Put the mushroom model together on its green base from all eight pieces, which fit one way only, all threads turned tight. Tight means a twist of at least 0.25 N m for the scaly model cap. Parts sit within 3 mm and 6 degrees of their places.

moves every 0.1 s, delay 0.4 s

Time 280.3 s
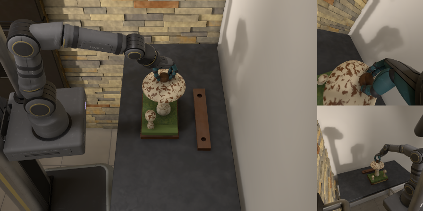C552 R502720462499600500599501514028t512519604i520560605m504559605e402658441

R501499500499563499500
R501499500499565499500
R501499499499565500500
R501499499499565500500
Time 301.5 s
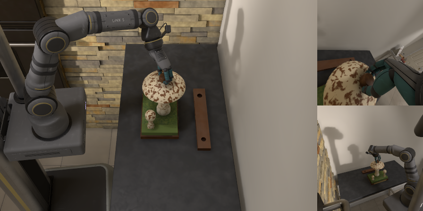C552 R502721463500600500540500408028t508519604i521559605m505560605e420663450

hold
hold
hold
hold
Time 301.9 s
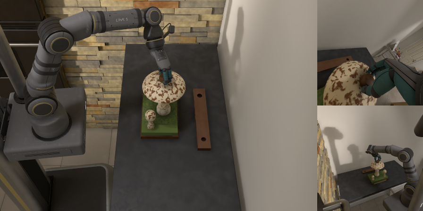C552 R502721463500600500531500405028t509519604i520559605m505560605e422664451

R500499499500500500500t510522493i498489497m500489496
Rt503507499i499497499m500497499
R500500499500500500500t500499500i500501500m500501500
R501499499t500499500i500501500m500501500
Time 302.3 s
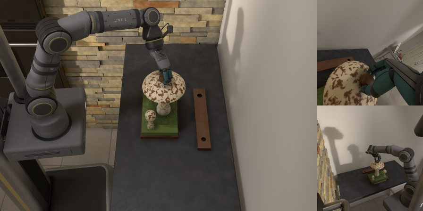C552 R502721463500600500538500407028t511519604i520560605m505560605e421663450

R501493500t501498500i500502500m500502500
R500485500t501498500i500502500m500502500
R499476499t502493500i500506500m500506500
R498470499t502489500i500511500m500511500
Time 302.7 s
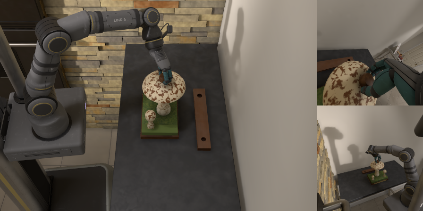C552 R502721463500600500538499408032t509516604i520561605m505562605e420663450

R496467498t502488500i500513500m500513500
R492466498t501492500i500508500m500508500
R486470496
R481475496
